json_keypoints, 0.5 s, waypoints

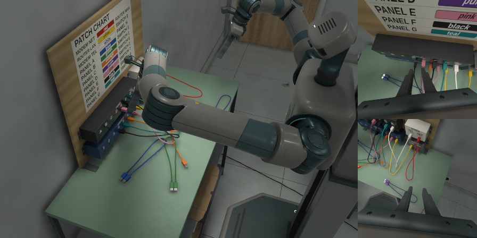R 471 -347 259, 36 10 -93, 25 -97 -1, 34. L 720 78 195, 39 11 -91, 29 -96 1, 27. Base. Camera 211 977 1054, 24 -70 -67, -94 -34 2
{"right": {"points": [427.3, -358.7, 370.7, 463.8, -320.7, 259.6, 477.5, -372.7, 259.3]}, "left": {"points": [673.3, 64.5, 304.4, 727.2, 55.3, 195.1, 713.6, 100.1, 194.6]}, "base": [0.0, 0.0, 0.000]}

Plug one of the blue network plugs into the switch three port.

{"right": {"points": [427.6, -358.9, 370.5, 464.1, -320.9, 259.3, 477.8, -373.0, 259.1]}, "left": {"points": [659.2, 152.6, 257.2, 708.3, 179.1, 147.9, 666.2, 207.6, 147.7]}, "base": [-0.2, 0.0, 0.000]}
